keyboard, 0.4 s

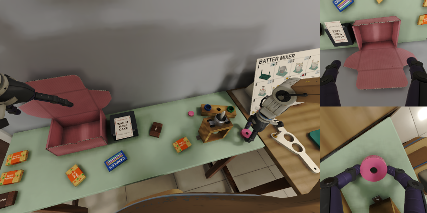R 426 666 341, 0 100 1, -33 1 -94, 45, tips 0 -31 146, 0 31 146. L -351 358 268, -6 94 33, -98 0 -19, 126, tips 0 75 146, 0 -74 147. Base. Camera 691, 0 80 61, 100 0 0

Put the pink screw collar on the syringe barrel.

R> a29 r75 s4 q20 x15
